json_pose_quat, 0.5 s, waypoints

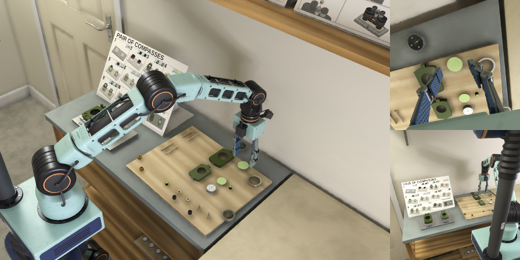R 645 -195 67, 0 0 -100, 0 -100 0, 63. Base. Camera -271 -859 1147, 53 54 -65, 72 -69 2
{"arm": {"position": [0.645, -0.195, 0.067], "rotation": [0.001, 1.000, 0.001, 0.001], "gripper": 0.063}, "base": [0.000, 0.000, 0.000]}

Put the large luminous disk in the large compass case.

{"arm": {"position": [0.645, -0.195, 0.040], "rotation": [0.000, 1.000, 0.001, -0.004], "gripper": 0.051}}
